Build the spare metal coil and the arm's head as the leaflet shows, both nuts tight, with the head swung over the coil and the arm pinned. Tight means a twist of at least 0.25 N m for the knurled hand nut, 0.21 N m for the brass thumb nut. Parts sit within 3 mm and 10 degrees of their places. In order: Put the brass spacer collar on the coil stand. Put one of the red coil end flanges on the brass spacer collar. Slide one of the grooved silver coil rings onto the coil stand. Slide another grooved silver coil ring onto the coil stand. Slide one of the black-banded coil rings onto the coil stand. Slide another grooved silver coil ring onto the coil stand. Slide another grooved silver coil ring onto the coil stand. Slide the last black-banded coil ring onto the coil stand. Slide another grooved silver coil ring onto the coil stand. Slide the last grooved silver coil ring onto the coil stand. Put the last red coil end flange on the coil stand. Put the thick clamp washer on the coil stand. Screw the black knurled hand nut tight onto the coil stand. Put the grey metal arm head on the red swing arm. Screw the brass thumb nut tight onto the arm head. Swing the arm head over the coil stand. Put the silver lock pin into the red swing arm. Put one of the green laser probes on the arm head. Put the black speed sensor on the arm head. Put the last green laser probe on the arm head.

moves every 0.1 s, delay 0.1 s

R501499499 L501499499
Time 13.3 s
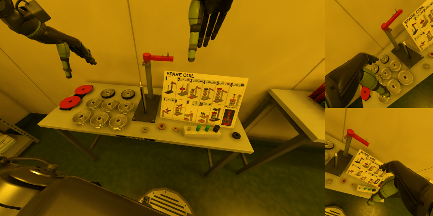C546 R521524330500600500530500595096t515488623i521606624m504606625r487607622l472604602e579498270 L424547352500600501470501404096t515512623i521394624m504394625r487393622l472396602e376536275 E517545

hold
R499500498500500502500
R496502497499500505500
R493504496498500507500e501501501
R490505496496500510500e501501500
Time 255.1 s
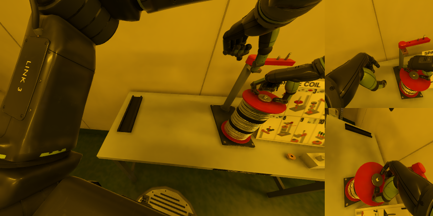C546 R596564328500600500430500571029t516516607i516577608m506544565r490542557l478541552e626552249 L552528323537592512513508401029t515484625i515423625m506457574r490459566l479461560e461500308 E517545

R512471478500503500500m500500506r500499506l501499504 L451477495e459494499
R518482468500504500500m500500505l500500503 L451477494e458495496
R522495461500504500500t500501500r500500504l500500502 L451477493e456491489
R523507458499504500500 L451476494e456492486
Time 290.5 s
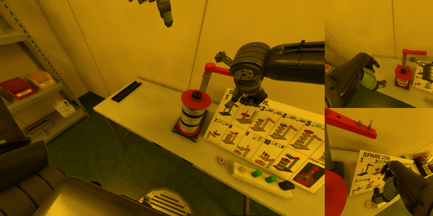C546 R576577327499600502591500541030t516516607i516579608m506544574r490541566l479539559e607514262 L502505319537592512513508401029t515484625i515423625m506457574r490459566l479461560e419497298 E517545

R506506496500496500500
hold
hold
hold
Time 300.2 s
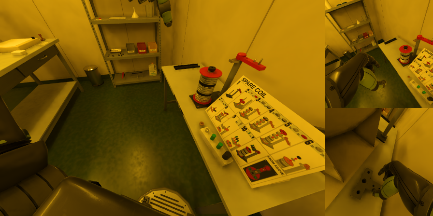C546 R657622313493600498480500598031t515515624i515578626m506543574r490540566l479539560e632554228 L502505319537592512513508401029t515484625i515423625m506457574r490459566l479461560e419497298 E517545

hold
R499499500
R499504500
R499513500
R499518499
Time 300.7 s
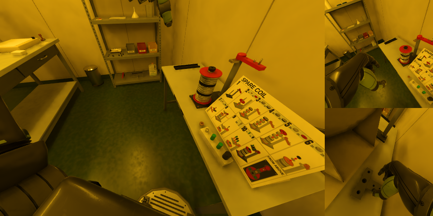C545 R657625313493600498480500598031t515515624i515578626m506543574r490540566l479539560e632556229 L502505319537592512513508401029t515484625i515423625m506457574r490459566l479461560e419497299 E517545

R499517499
R499512500
hold
hold
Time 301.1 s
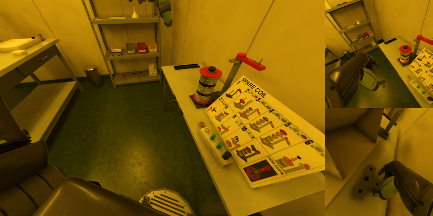C546 R657631313493600498480500598031t515515624i515578626m506543574r490540566l479539560e632558230 L502505319537592512513508401029t515484625i515423625m506457574r490459566l479461560e419497298 E517545

hold
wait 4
R498498500
hold
hold
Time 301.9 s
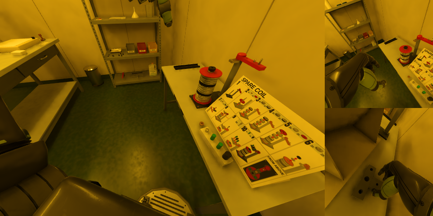C546 R657631313493600498480500598031t515515624i515578626m506543574r490540566l479539560e632558230 L502505319537592512513508401029t515484625i515423625m506457574r490459566l479461560e419497298 E517545

hold
R500506500501499499500
R500514500501498499500
R499515500500499500500
R498512500
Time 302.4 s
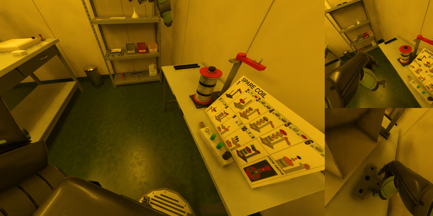C545 R657635313493600499479500598031t515515624i515578626m506543574r490540566l479539560e631561232 L502505319537592512513508401029t515484625i515423625m506457574r490459566l479461560e419497299 E517545

R495506499
R493501498
hold
hold
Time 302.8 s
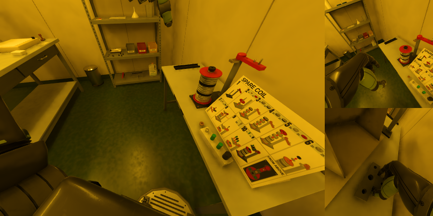C546 R656638313493600499479500598031t515515624i515578626m506543574r490540566l479539560e631561231 L502505319537592512513508401029t515484625i515423625m506457574r490459566l479461560e419497298 E517545

hold
Rt500505501i500494500
hold
Rt500505500
Rt500505500i500494500
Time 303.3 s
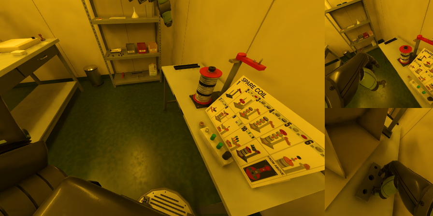C546 R656638313493600499479500598025t515519625i515574626m506543574r490540566l479539560e631561231 L502505319537592512513508401029t515484625i515423625m506457574r490459566l479461560e419497298 E517545

Rt500505500i500494500
Rt500501500i500498500
Rt501515496i501485496m500500499r500500498l500500499
R499499499t503529491i504471490m500500497r500500497l500500497
Rt504540484i506462483l501500497
Rt503532490i505469489m500500497r500500497
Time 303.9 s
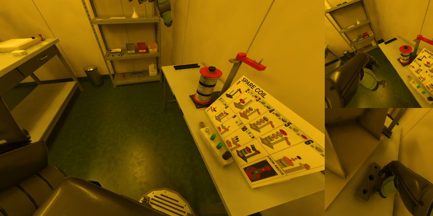C546 R655638313493600499479500598020t515522624i515570625m506543572r490540564l479539558e631561231 L502505319537592512513508401029t515484625i515423625m506457574r490459566l479461560e419497298 E517545

Rt502523494i503477493m500500497r500500497l501501497
Rt502519495i502481494m500500497
Rt502518496i501482495m500500497r500500497
Rt502517496m500500497r500500497l500500498
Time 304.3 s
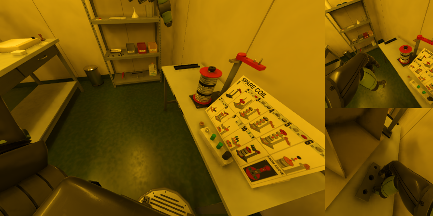C546 R655638313493600499479500598020t515522624i515571625m506543568r490540561l479540555e631561231 L502505319537592512513508401029t515484625i515423625m506457574r490459566l479461560e419497298 E517545

Rm500500497l500500498
Rt502517496i502483496m500500497r500501497l500500498
Rt502515497i502485497m500500497l500501498
Rt502514497i502486497m500501498
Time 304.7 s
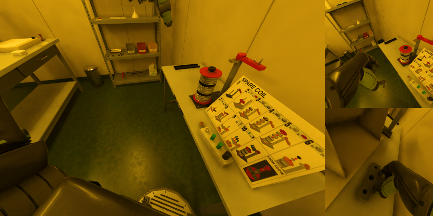C546 R655638313493600499479500598021t515522624i515571625m506543565r491540557l479540552e631561231 L502505319537592512513508401029t515484625i515423625m506457574r490459566l479461560e419497298 E517545

Rt502513497r499501499
Ri502487497m500501499l500501499
Rt501512498m500501499r499502499
Ri501488497
Rt501512498
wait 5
R499496500
R499485500
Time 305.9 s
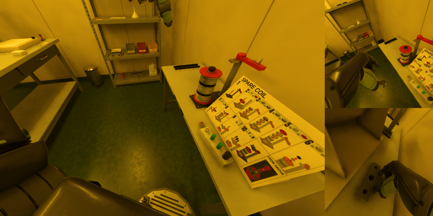C546 R655638313493600499479500598022t515521624i515571625m506545563r490542556l478542551e631561231 L502505319537592512513508401029t515484625i515423625m506457574r490459566l479461560e419497298 E517545

R499472499t502513497e503485495
R498462499t502516497i502485497
R498456499t502518496i503482496
R499452497502500500500t502521495i503480495
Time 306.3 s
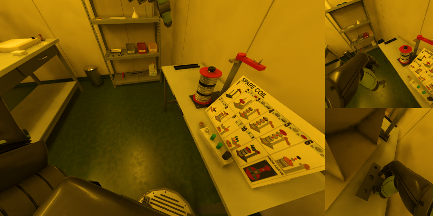C546 R655624313493600499479500598022t515521624i515571626m506545563r490542556l478542551e632555227 L501505319537592512513508401029t515484625i515423625m506457574r490459566l479461560e419497298 E517545

R500449495503499500500t502523494i503477493
R500446493504499500500t502525493i503475492
R498444493504498500500
R496443491504497499500
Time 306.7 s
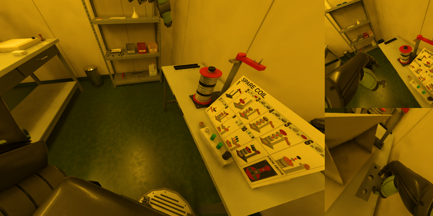C546 R656601310494600504477494597021t515522624i516570625m506545563r490542556l478542551e632550219 L502505319537592512513508401029t515484625i515423625m506457574r490459566l479461560e419497299 E517545

R493444490503496499500e499489488
R488445489502494500500e499489492
R483447488501492500500e499492494
R476451486499491500500e498492493
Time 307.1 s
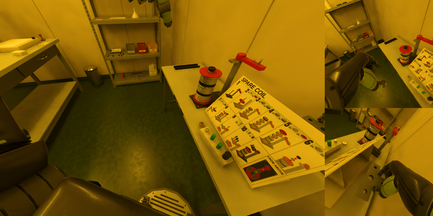C546 R651578306494600508469491595021t515522624i516570626m506545563r490542556l478542551e632546214 L501505319537592512513508401029t515484625i515423625m506457574r490459566l479461560e419497299 E517545

R470455485498490500500
R462463484497488500500
R454473483496486501500
R449484484495485502500
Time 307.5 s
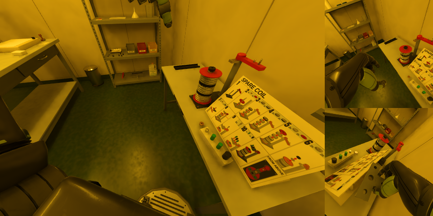C545 R636562298494600503453494588021t515522624i516571626m506545563r490542556l478542551e632544212 L502506319537592512513508401029t515484625i515423625m506457574r490459566l479461560e419497299 E517545

R447495486495485502500
R446504489495485502500
R446511490495485502500
R446517492496486502500
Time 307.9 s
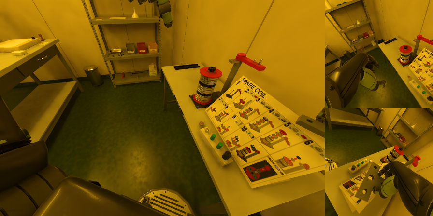C545 R613563293492600494434500576021t515522624i516571626m506545563r490542556l478542551e632545211 L502505319537592512513508401029t515484625i515423625m506457574r490459566l479461560e419497299 E517545

R447521495496486502500e500498504
R449525497497486502500
R451527500498487501500
R452530503499488501500
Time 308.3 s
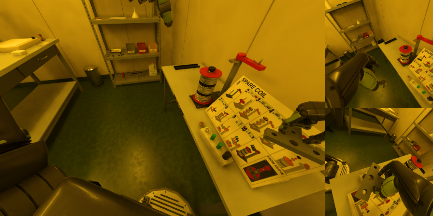C545 R591574291493599488420502560021t515522624i516571626m506545563r490542556l478542551e632544214 L502505319537592512513508401029t515484625i515423625m506457574r490459566l479461560e419497299 E517545

R454532506501489501500
R457532510504489500500
R460530512505490500500e498497527
R469524510504492500500
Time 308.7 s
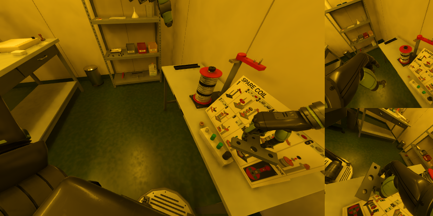C546 R573588296496599491411501546021t515522624i516571626m506545563r490542556l478542551e632543225 L502505319537592512513508401029t515484625i515423625m506457574r490459566l479461560e419497298 E517545

R480516508504495500500
R489508504
hold
hold
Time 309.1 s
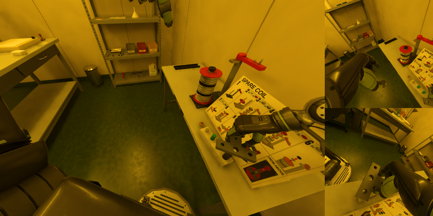C546 R568593298496600494409499542021t515522624i516571626m506545563r490542556l478542551e632543229 L502505319537592512513508401029t515484625i515423625m506457574r490459566l479461560e419497298 E517545

R499498499
hold
B502502499
B504506497
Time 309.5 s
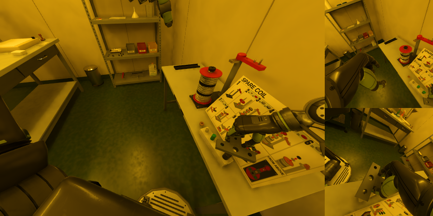C545 R568593298496600494409499542021t515522624i516571626m506545563r490542556l478542551e631543229 L502505319537592512513508401029t515484625i515423625m506457574r490459566l479461560e419497299 E517545

B507510494
B510515491
B512519489
B515522486
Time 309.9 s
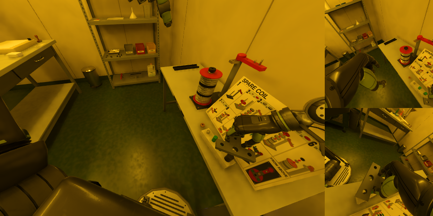C545 R567593298496600494409499542021t515522624i516571626m506545563r490542556l478542551e631543230 L501505319537592512513508401029t515484625i515423625m506457574r490459566l479461560e419497299 E517545

Rt504525493 B518526484
B521530482
B523534480
B525537478
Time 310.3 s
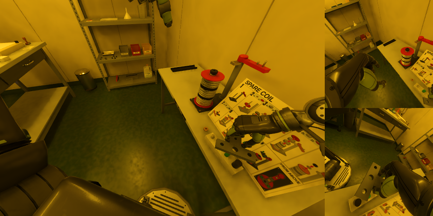C545 R567593298496600494409499542021t516522624i516570626m506545563r490542556l478542551e633543229 L502505319537592512513508401029t515484625i515423625m506457574r490459566l479461560e420497297 E517545

B527540476
B530543474
B532545472
B534548471
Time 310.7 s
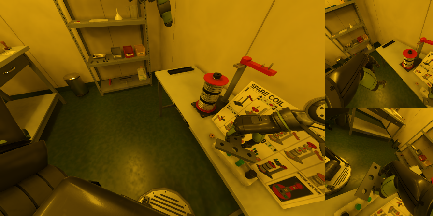C545 R568593298496600494409499542021t516522624i516570626m506545563r490542556l478542551e632543230 L502505319537592512513508401029t515484625i515423625m506457574r490459566l479461560e419497299 E517545

B536551469
B537553468
B538554467
B539556466
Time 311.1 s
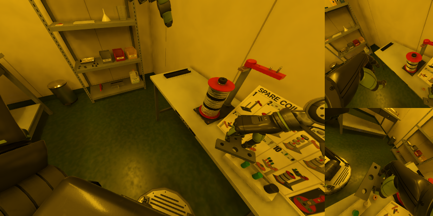C545 R568593298496600494409499542021t516522624i516570626m506545563r490542556l478542551e632543229 L502505319537592512513508401029t515484625i515423625m506457574r490459566l479461560e420497299 E517545

Rt501525493 B541558465
B542559464
B542559464
B542559464
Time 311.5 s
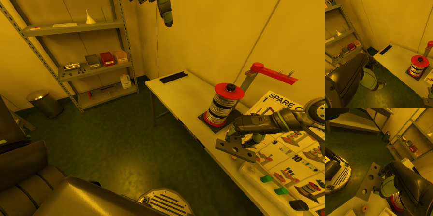C546 R568593298496600494409499542021t515522624i516571626m506545563r490542556l478542551e632543229 L502505319537592512513508401029t515484625i515423625m506457574r490459566l479461560e420497299 E517545

B543560463
B543560463
B542559464
B541559464
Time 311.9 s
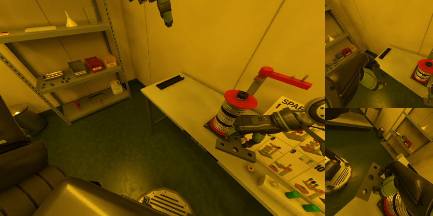C546 R568593298496600494409499542021t515522624i516571626m506545563r490542556l478542551e632543229 L502505319537592512513508401029t515484625i515423625m506457574r490459566l479461560e420497298 E517545

B541558464
B540556466
B539555467
B538554467
